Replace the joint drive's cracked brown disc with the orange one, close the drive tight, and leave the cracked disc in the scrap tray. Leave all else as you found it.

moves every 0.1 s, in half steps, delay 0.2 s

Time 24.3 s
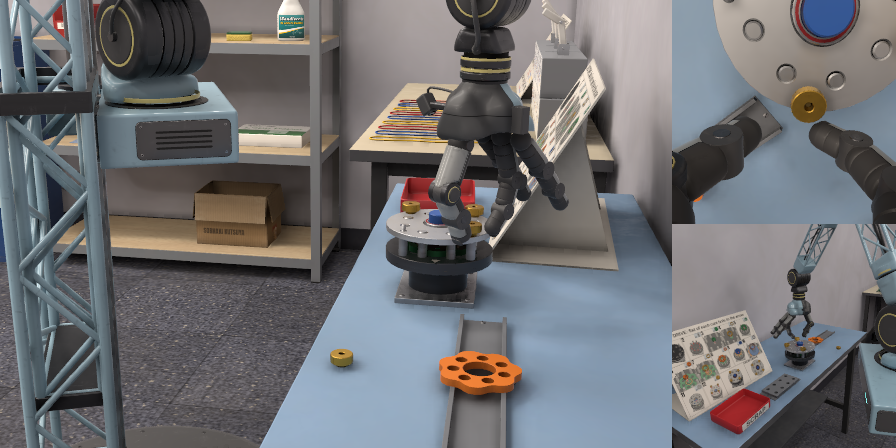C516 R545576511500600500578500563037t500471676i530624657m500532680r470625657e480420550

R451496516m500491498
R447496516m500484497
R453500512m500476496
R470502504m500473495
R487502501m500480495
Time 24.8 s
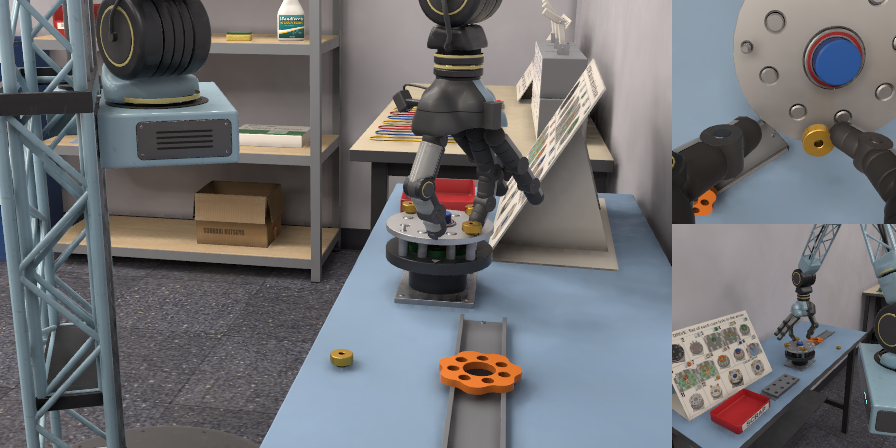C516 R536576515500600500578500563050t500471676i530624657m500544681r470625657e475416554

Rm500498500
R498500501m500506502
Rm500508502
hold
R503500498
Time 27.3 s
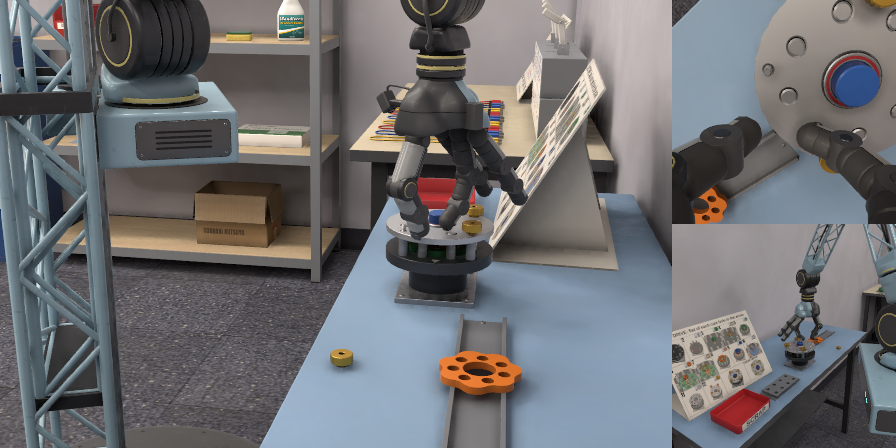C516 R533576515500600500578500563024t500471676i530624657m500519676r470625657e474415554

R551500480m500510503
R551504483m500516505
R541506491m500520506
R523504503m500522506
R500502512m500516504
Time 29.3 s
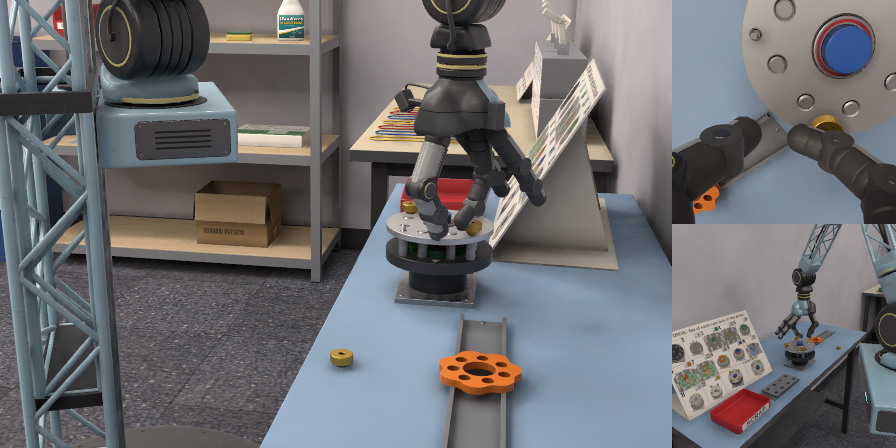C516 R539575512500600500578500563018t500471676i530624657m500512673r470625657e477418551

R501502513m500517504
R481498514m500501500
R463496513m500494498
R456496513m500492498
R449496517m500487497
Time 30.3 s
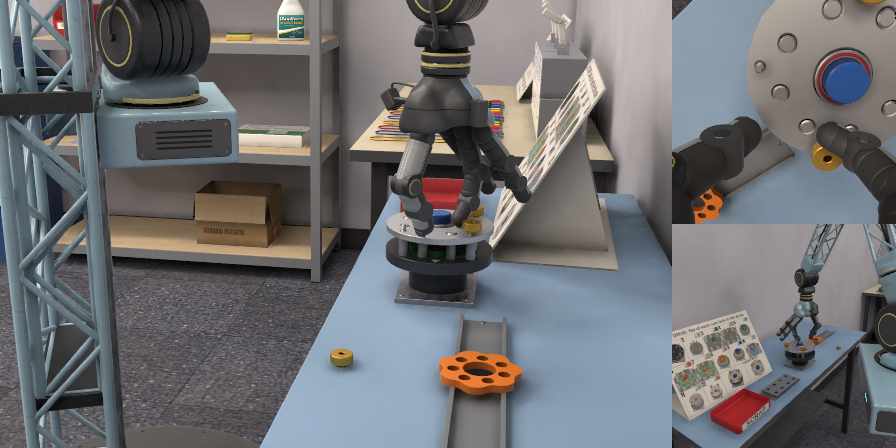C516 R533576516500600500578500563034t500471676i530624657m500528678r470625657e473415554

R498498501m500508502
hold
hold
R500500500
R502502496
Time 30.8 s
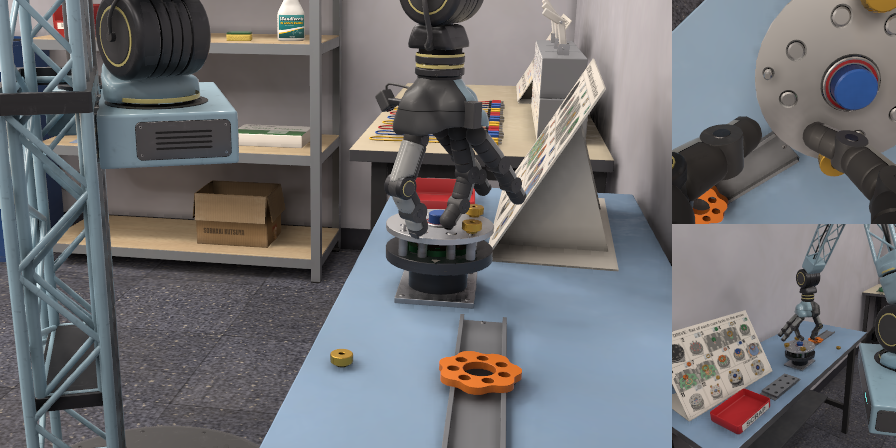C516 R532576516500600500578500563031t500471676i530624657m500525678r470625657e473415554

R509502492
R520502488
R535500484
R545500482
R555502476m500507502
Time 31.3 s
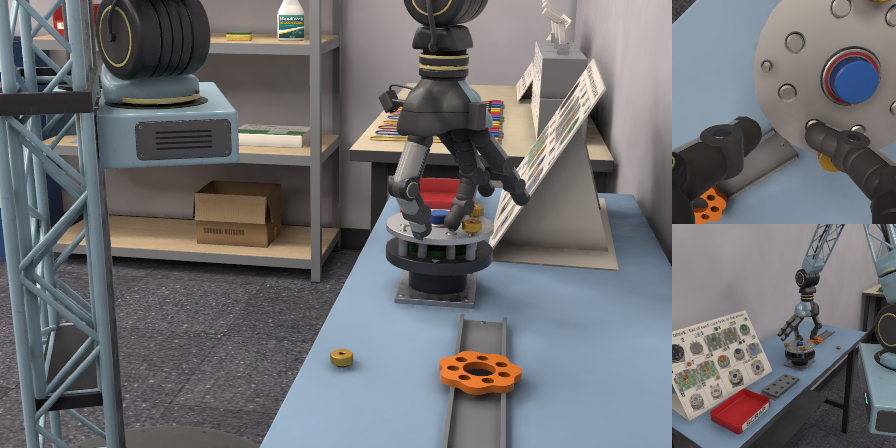C516 R534576515500600500578500563031t500471676i530624657m500525678r470625657e474416553

R551506480m500515505
R540506489m500520507
R522504501m500522507
R501502513m500517504
R481498514m500501500
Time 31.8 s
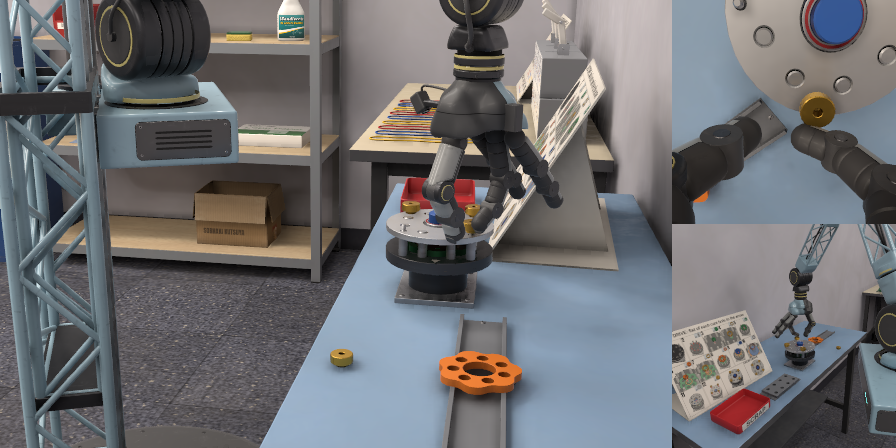C516 R544576510500600500578500563026t500471676i530624657m500520676r470625657e479419550

R463496513m500494499
R453496512m500492498
R448498518m500487497
R449498517m500479496
R460500508m500473495
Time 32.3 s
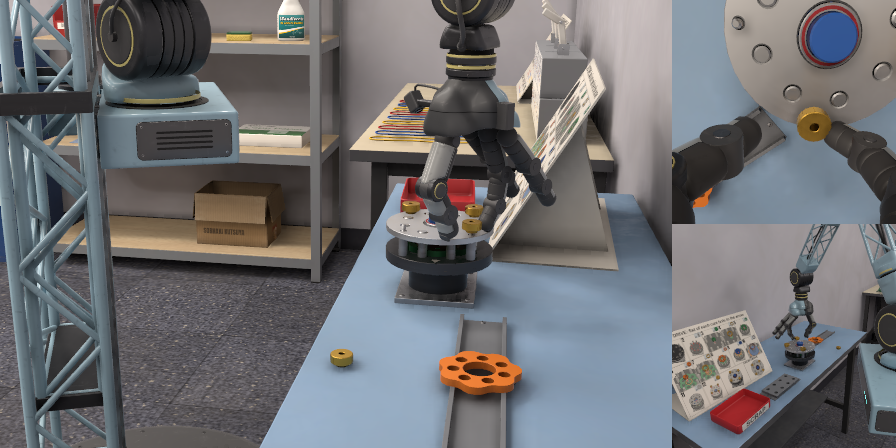C516 R540576513500600500578500563049t500471676i530624657m500543681r470625657e477417552

R485502509m500475494
R509504523m500491498
R530504531m500504501
R541502522m500508503
R547500504m500507502
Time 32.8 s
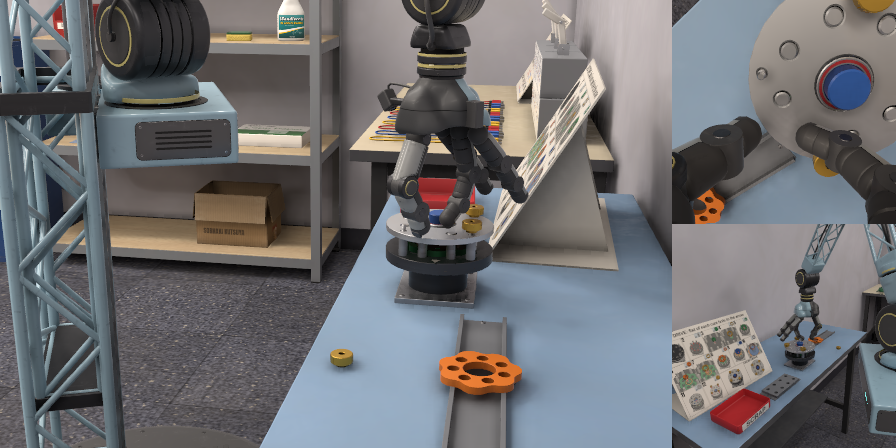C516 R533576517500600500578500563024t500471676i530624657m500518675r470625657e473415555

R546498486
R532498480
R515498486
hold
hold
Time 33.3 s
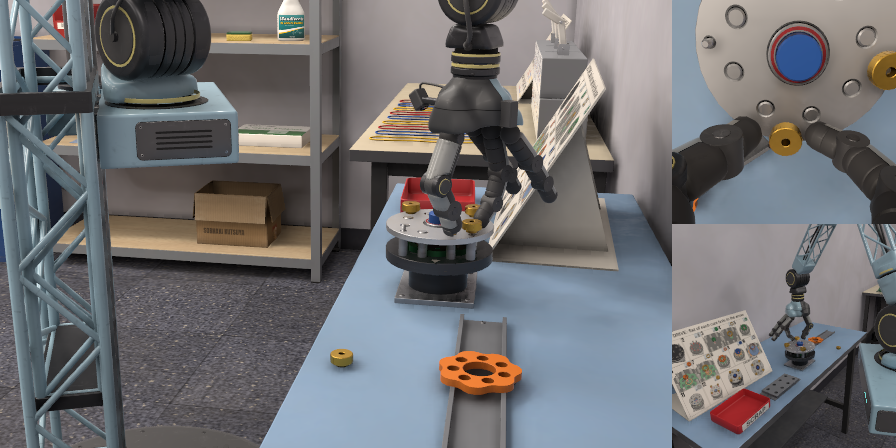C516 R544576518499600500578500563032t500471676i530624657m500526678r470625657e479418554

Rt500502500m500498500
Rt500505500m500495500
Rt500508500
Rt500505500m500495500
Rt500505500m500499500
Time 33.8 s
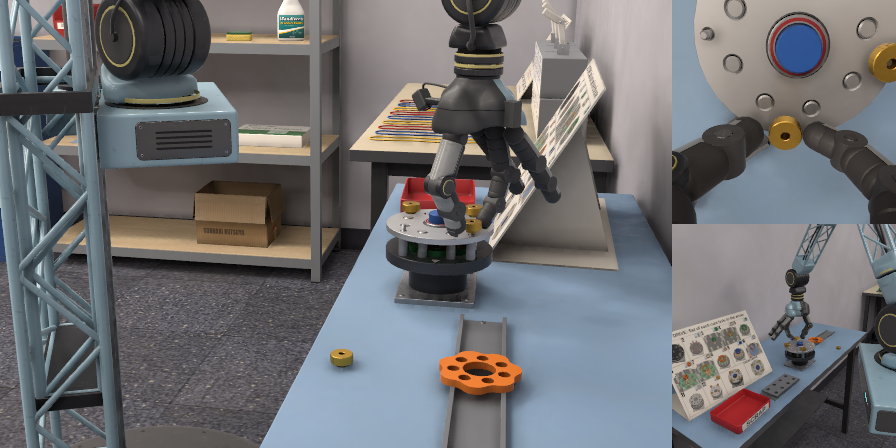C516 R544576517500600500578500563027t500474676i530624657m500523678r470625657e479418554

Rt500501500m500498500
Rt500504499i500498502m500493498r500497502
Rt500507497i500493506m500487495r500493506
Rt500509496i500493506m500484494r500493506
Ri500492506r500492506
R500498500500494500500t500509497i500492506m500485495r500492506
R500498500500466500500i500492506r500492506
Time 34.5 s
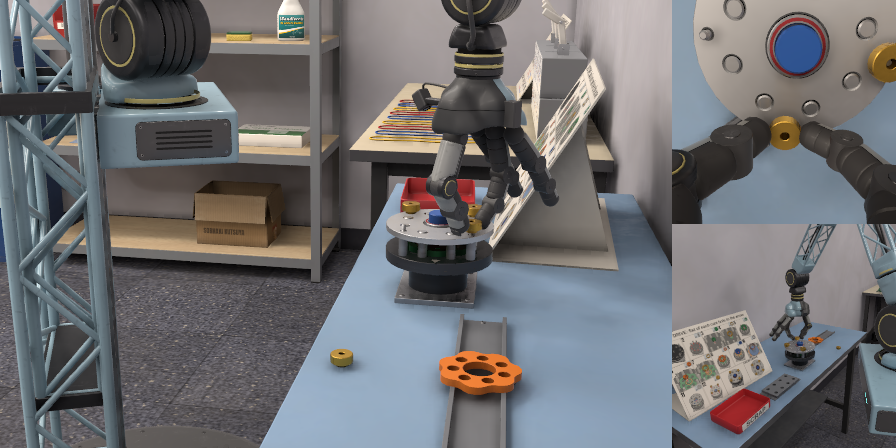C516 R544576518500600500578500563019t500478675i530619661m500521678r470619661e479418554

R500498500500432500500i500492505r500492505
R500498500500408500500i500492505r500492505
R500498500500398500500i500492505r500492505
R500498500500396500500i500492505r500492505
R500494500500402500500i500492504r500492504
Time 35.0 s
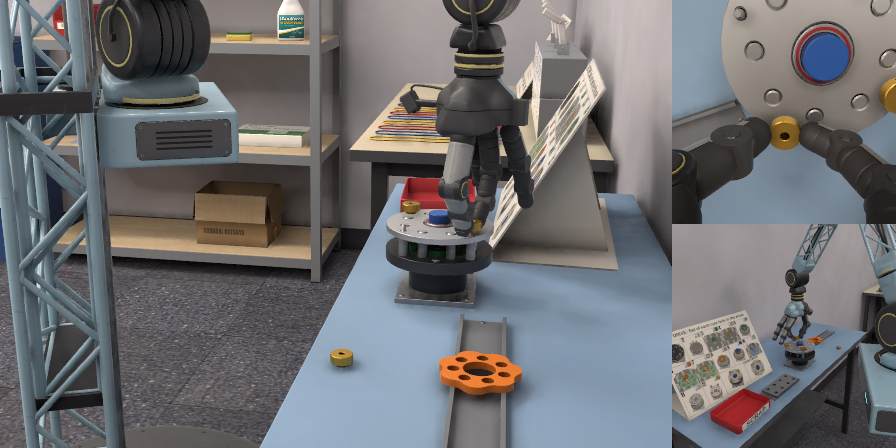C516 R544576518500600500548500588019t500478675i530607670m500521678r470607670e477418550

R499478498500436500500
R495462496500476500500
R478456483499510498500i500497501r500496501
R455462462500530500500
R429476438500552500500
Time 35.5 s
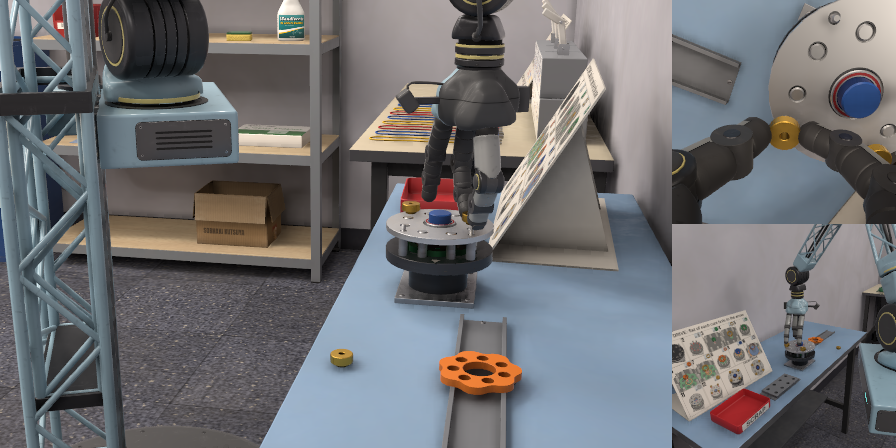C516 R544572517500600500485500599019t500478675i530597675m500520678r470597675e471418546

R415488423502568499500
R409498420500576500500
R410502421500578500500
R416508427501576502500
R422516433501572502500
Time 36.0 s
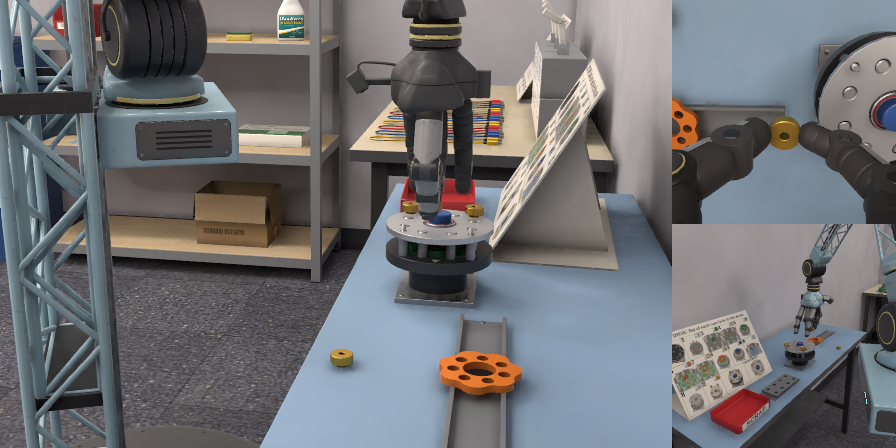C516 R527566502501600500529500596019t500478675i530595676m500520678r470594676e462413549

R433528440498564501500
R444540450498554501500
R455550462498546501500
R466562471500540500500
R481576484500532500500
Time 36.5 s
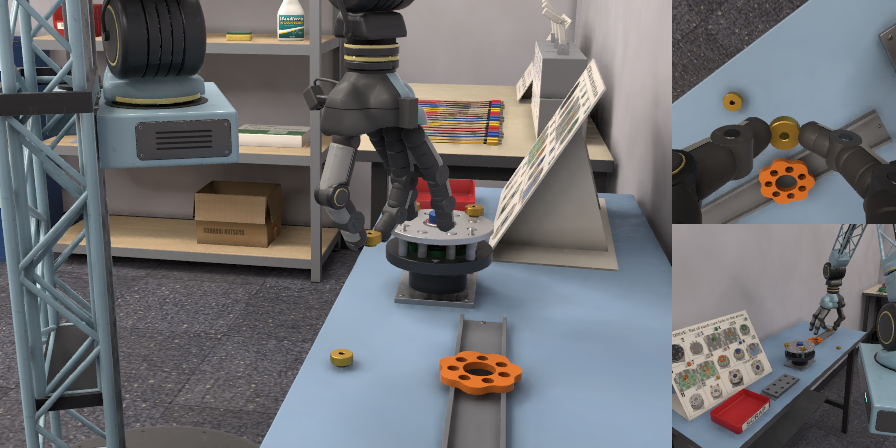C516 R509572486500600500578500563019t500478675i530595676m500520678r470594676e460415544

R490586492498524501500
R498590497498514501500
R500586500
R500564500
R500538500
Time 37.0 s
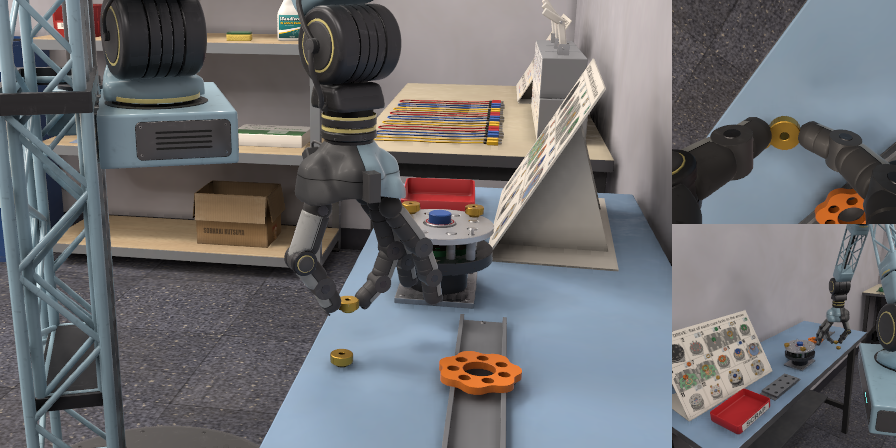C516 R504591482500600500592500540019t500478675i530595676m500520678r470594676e468424532

R501514502
hold
hold
hold
R500502500t500505499m500493498
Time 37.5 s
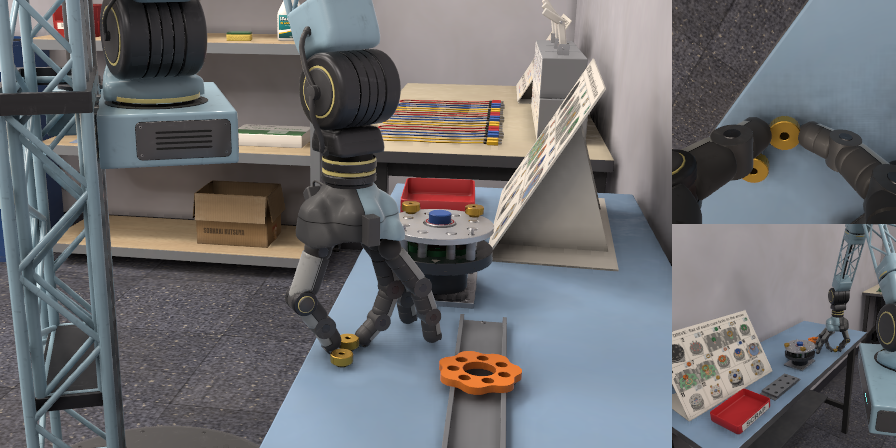C516 R504601482500600500592500540019t500478675i530595676m500520678r470594676e472429527

Rt500499500m500499500
Rm500501500
Rt500499500
Rt500499500m500501500
R500494500t500498500i500502499m500501500r500502499
R501460502500508500500t500494500i500504498m500505500r500504498
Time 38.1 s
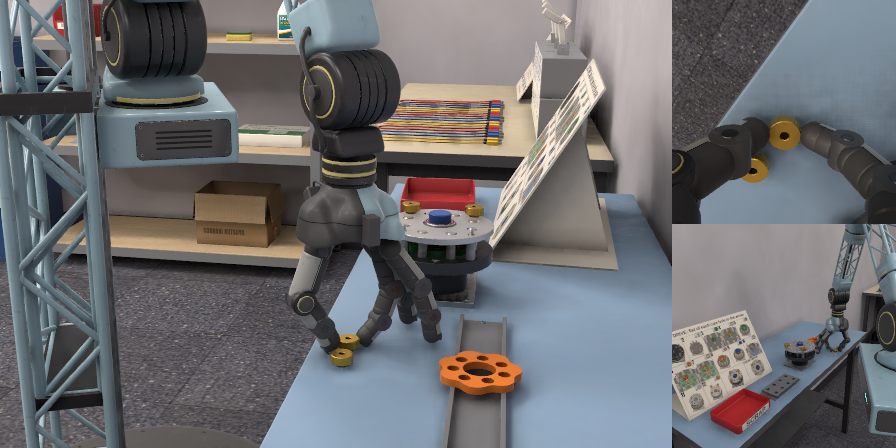C516 R504601482500600500592500540022t500477676i530595676m500522678r470594676e472429527

R502422503500520500500
R505400509500536500500t500497500i500512494m500503500r500512494
R508402516500546500500i500518489r500518490
R516414526502552499500t500499500i500519488r500516491
R521422534502556499500i500514490r500516489
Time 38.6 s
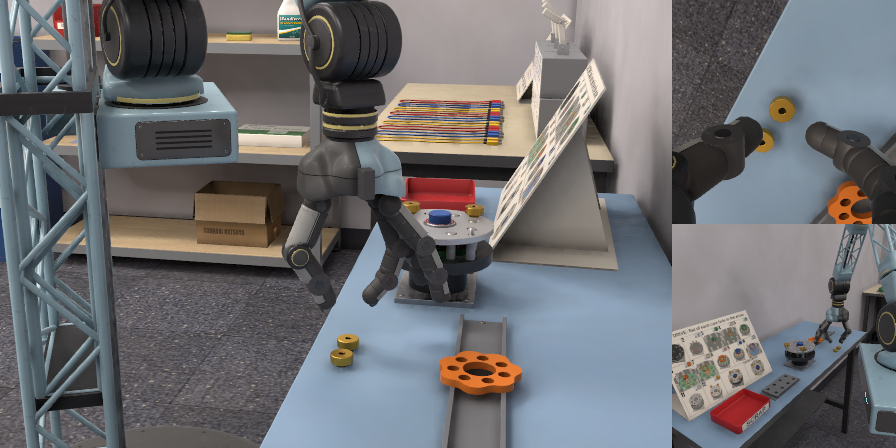C516 R505586483500600500597500524031t500472676i530604672m500526678r470603672e468422536

R527436544501558502500i500510492r500511492
R534448552501560502500i500506495r500508493
R541464564501566502500
R544474569500570500500i500502498r500502498
R547488574502572499500
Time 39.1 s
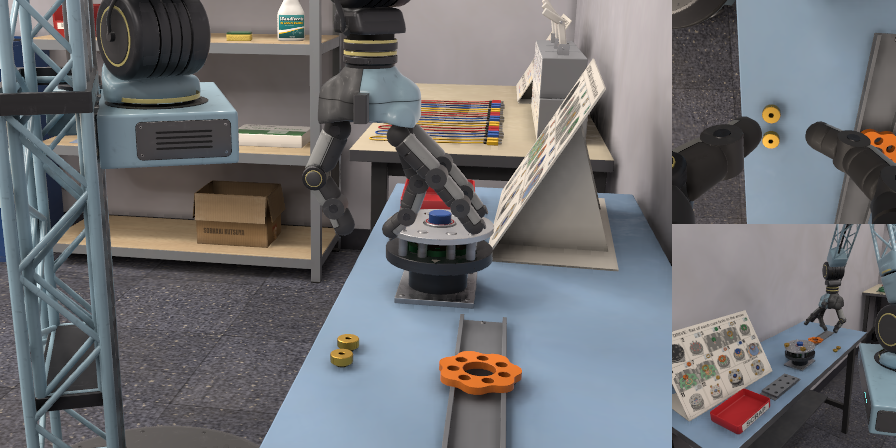C516 R511569493500600500597500474032t500471676i530623658m500526678r470623659e467413554

R549494576502572499500e514492543
R548500579502574499500e518494541
R550500578500574500500e519496542
R549500580500574500500
R552500581502572499500
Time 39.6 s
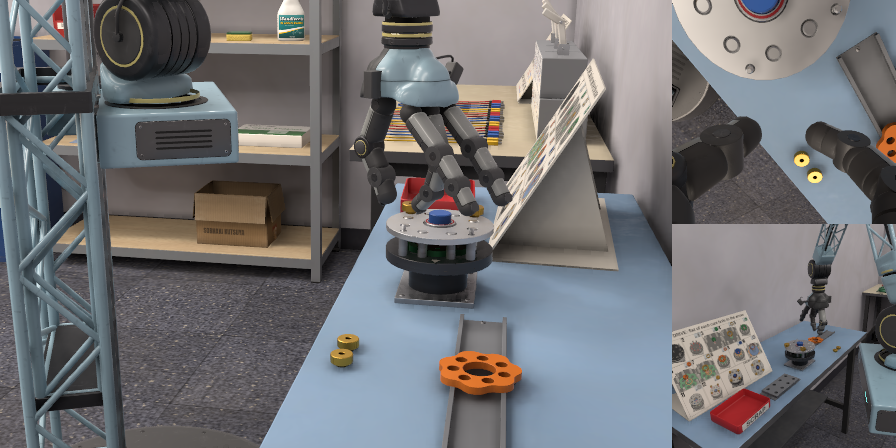C516 R523566512500600500562500422032t500471676i530624657m500526678r470624657e470410567

R554500584502570499500
R557502589502568499500
R559504593500566500500
R552518581500556500500
R540532562502540499500
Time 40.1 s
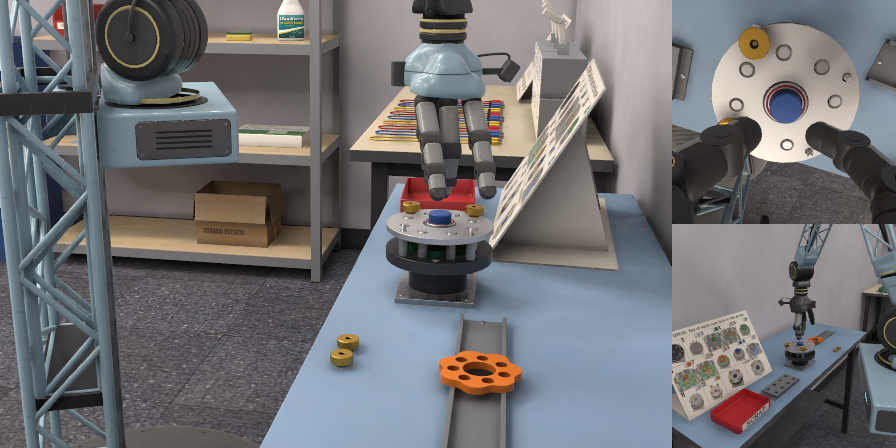C516 R536567533500600500505500400032t500471676i530624657m500526678r470624657e476410579

R521548534502522499500
R509548511
R509534499
R518512498
R530498507
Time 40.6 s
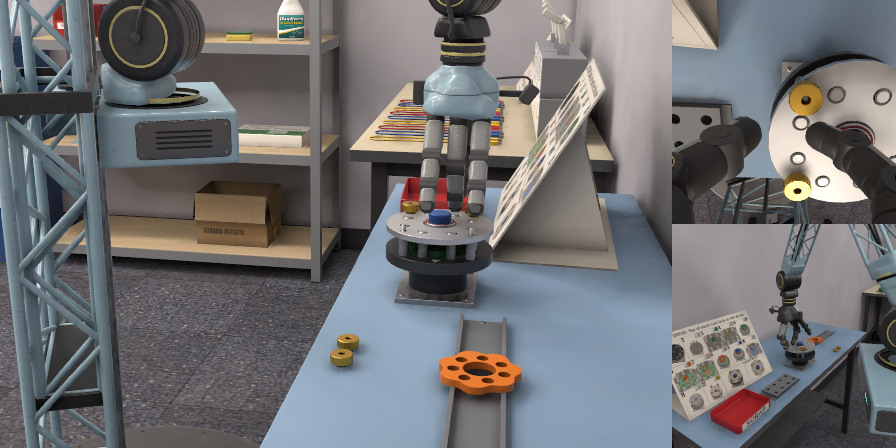C516 R543576544500600500480500402032t500471676i530624657m500526678r470624657e486413585

R539494518
R550494521
R555498521m500488498
R545502520m500478496
R527504517m500473495
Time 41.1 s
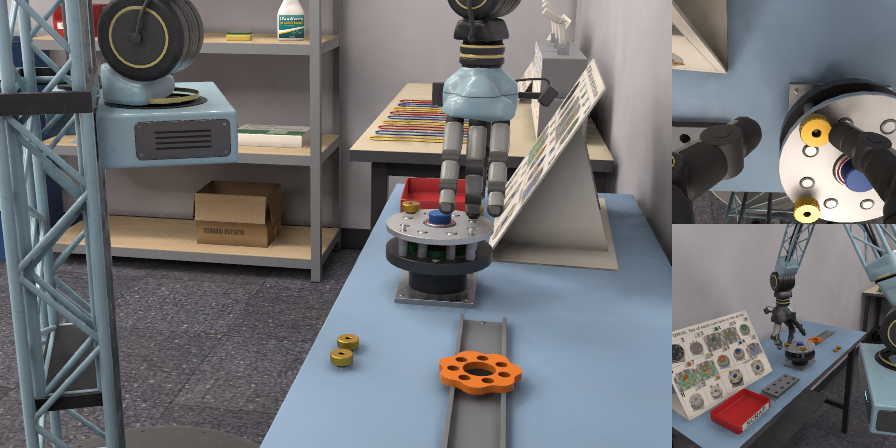C516 R551576545500600500479500402051t500471676i530624657m500546681r470624657e490416585

R502504511m500477495
R487502501m500495499
R470502493m500504501
R459500487m500508502
R450500484
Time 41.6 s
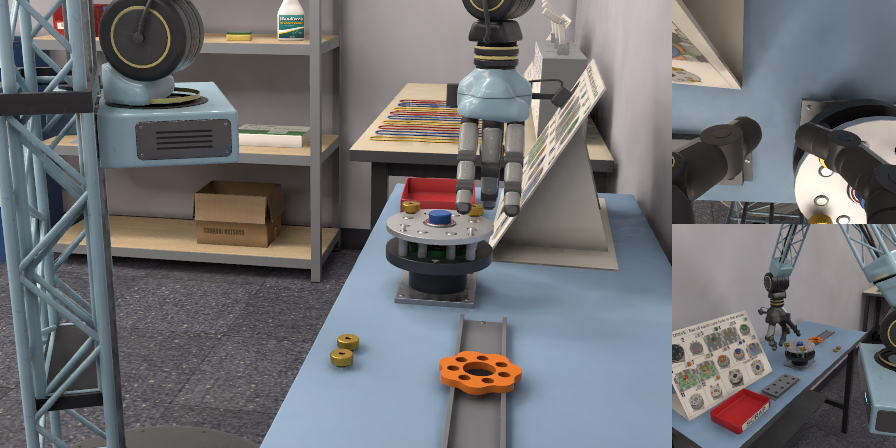C516 R554576548500600500480500402025t500471676i530624657m500519676r470624657e493417587

R449502482m500512504
R455504480m500518506
R471504483m500522507
R487502489m500521505
Rm500505501
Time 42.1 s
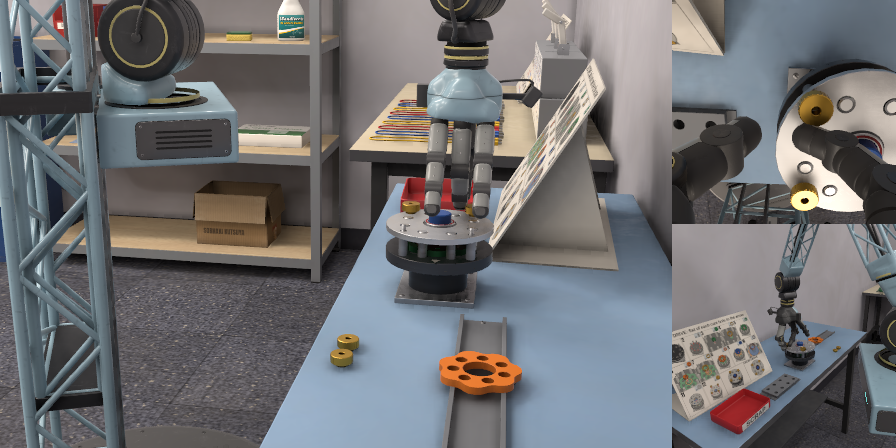C516 R544576545500600500480500402027t500471676i530624657m500522677r470624657e487414585

Rm500497499
Rm500493499
hold
R504500500m500497499
R513500499
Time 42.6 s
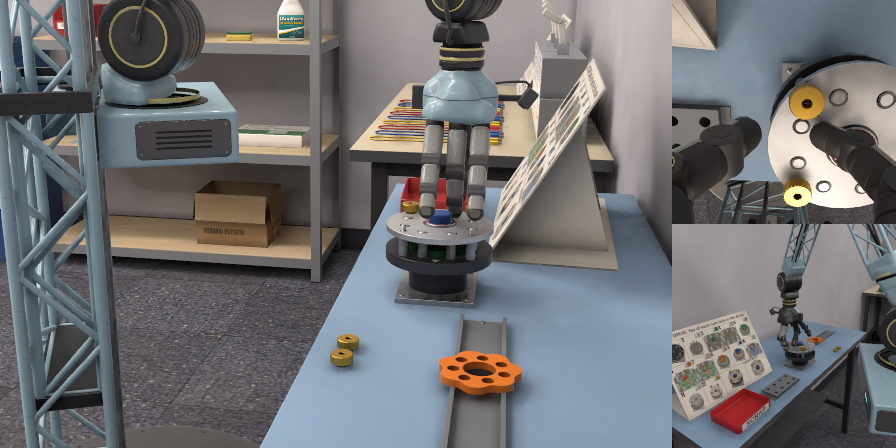C516 R543576544500600500480500402034t500471676i530624657m500529679r470624657e487414584

R525498503
R537496510
R544494518
R555496521m500493499
R551500523m500483497
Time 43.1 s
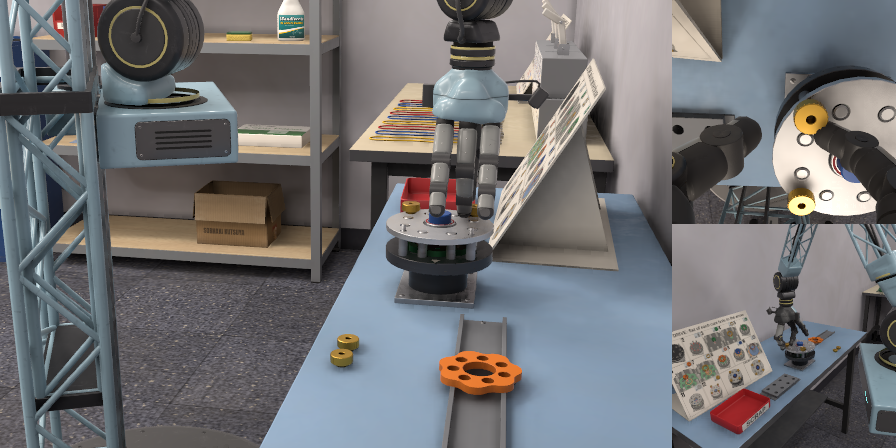C516 R547576544500600500479500402042t500471676i530624657m500537680r470624657e489415585

R536504520m500476496
R514504515m500474495
R494502506m500483496
R479502496m500499500
R464502491m500506502
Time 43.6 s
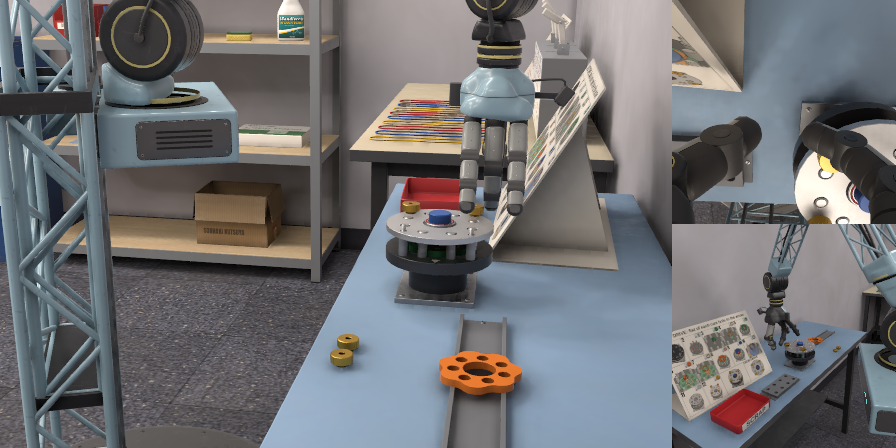C516 R556576548500600500480500402027t500471676i530624657m500521677r470624657e494417587

R456500485m500508502
R447500483m500511503
R451504481m500517505
R464506482m500521507
R483504484m500523506
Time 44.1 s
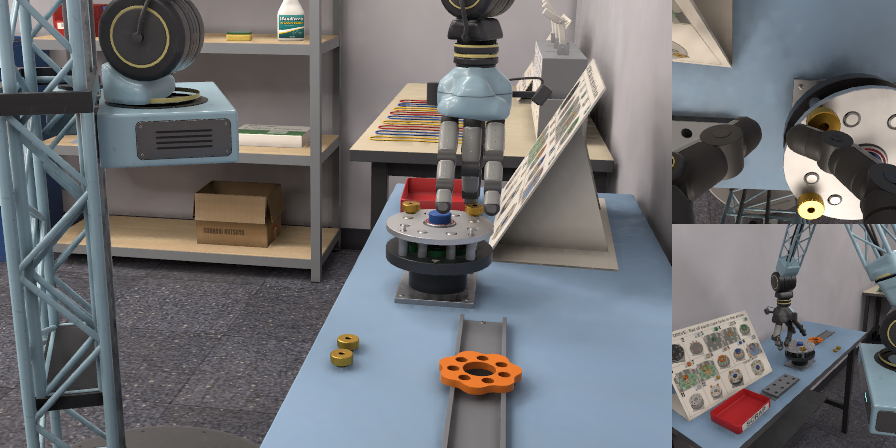C516 R547576546500600500481500402018t500471676i530624657m500512673r470624657e489415586

R506502491m500515503
R523498503m500499500
R536496513m500494499
R542494519m500493499
R550496521m500489498
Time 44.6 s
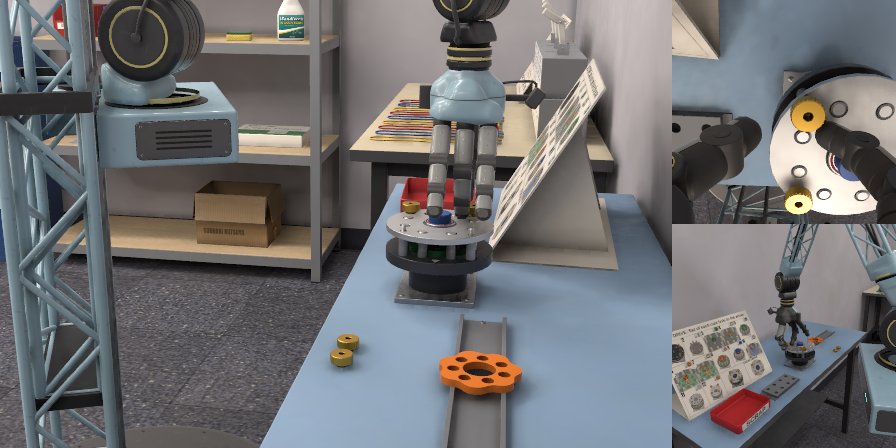C516 R546576544500600500480500402040t500471676i530624657m500534680r470624657e488415584

R550500521m500481496
R538502519m500474495
R515502517m500473494
R494502506
R477502497m500501500
